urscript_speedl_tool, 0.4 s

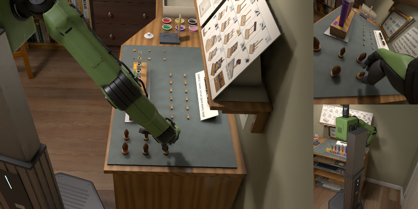R 82 1082 871, -1 100 -1, 37 1 93, 25, tips 15 27 125, 24 67 125, 6 67 125, -10 41 66. Base. Camera 1972, 3 70 71, 100 -4 0

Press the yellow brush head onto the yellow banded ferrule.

speedl(in_tool([0.000, 0.002, 0.034, 0.01, 0.02, 0.26]), a=5)
rq_move(202)
set_thumb([0.000, 0.006, 0.000])
set_index([0.000, -0.006, 0.001])
set_middle([0.000, -0.006, 0.001])
set_ring([0.000, 0.000, 0.000])
set_base([0.000, 0.000, 0.000])
